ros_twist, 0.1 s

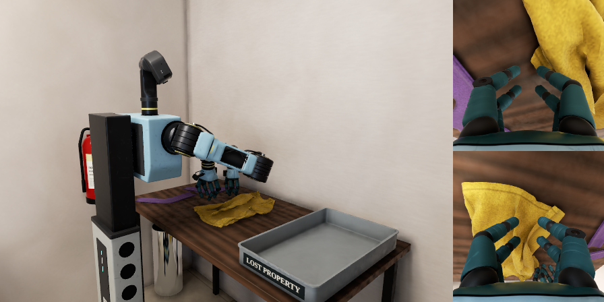R 317 -14 103, 7 10 -99, -19 98 9, 28, tips 18 -22 131, 19 22 131, -19 22 131, -19 -22 131. L 564 109 35, -3 0 -100, -39 -92 1, 24, tips 18 20 131, 19 -20 131, -19 -19 131, -19 20 131. Base. Camera -483 -1104 562, 63 75 -18, 77 -64 0

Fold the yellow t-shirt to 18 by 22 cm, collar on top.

right_twist: {linear: {x: 0.000, y: 0.000, z: 0.000}, angular: {x: 0.00, y: 0.00, z: 0.00}}
right_gripper: {position: 0.028}
right_thumb: {thumb_x: 0.000, thumb_y: 0.000, thumb_z: 0.000}
right_index: {index_x: 0.000, index_y: 0.000, index_z: 0.000}
right_middle: {middle_x: 0.000, middle_y: 0.000, middle_z: 0.000}
right_ring: {ring_x: 0.000, ring_y: 0.000, ring_z: 0.000}
left_twist: {linear: {x: 0.000, y: -0.026, z: -0.021}, angular: {x: 0.00, y: 0.00, z: 0.00}}
left_gripper: {position: 0.024}
left_thumb: {thumb_x: 0.000, thumb_y: 0.000, thumb_z: 0.000}
left_index: {index_x: 0.000, index_y: 0.000, index_z: 0.000}
left_middle: {middle_x: 0.000, middle_y: 0.000, middle_z: 0.000}
left_ring: {ring_x: 0.000, ring_y: 0.000, ring_z: 0.000}
cmd_vel: {linear: {x: 0.000, y: 0.000}, angular: {z: 0.00}}
